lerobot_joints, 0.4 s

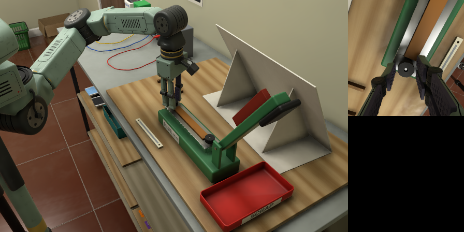R joints -23 105 72 110 69 101 -2, 580 -250 109, 0 0 -100, -100 -1 0, 34. Torso joints 567. Camera -28 -731 638, 62 49 -61, 60 -80 -3
{"j1.pos": -22.7, "j2.pos": 105.3, "j3.pos": 71.6, "j4.pos": 109.7, "j5.pos": 69.1, "j6.pos": 101.3, "j7.pos": -2.2, "grip.pos": 28, "t1.pos": 567.0}

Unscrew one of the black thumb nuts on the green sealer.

{"j1.pos": -22.7, "j2.pos": 105.0, "j3.pos": 71.6, "j4.pos": 109.8, "j5.pos": 69.3, "j6.pos": 101.3, "j7.pos": 50.6, "grip.pos": 28, "t1.pos": 568.4}
